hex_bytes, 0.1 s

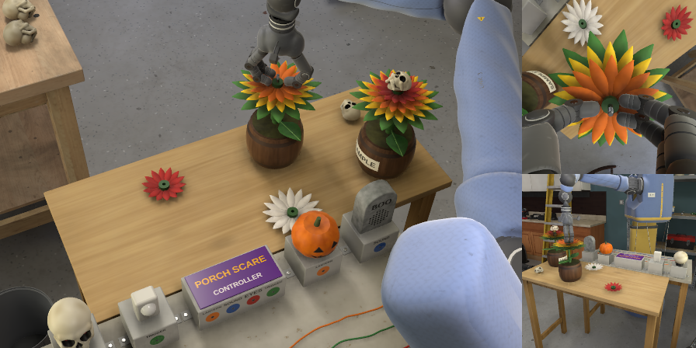R 71 1248 1375, 0 100 3, -95 -1 30, 26, tips 0 -25 158, 15 24 159, -15 23 159. Base. Camera 1499, 2 76 65, 100 -2 0

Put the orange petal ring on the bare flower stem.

8378377CB800800800D2B800800800800800800800800800800800800
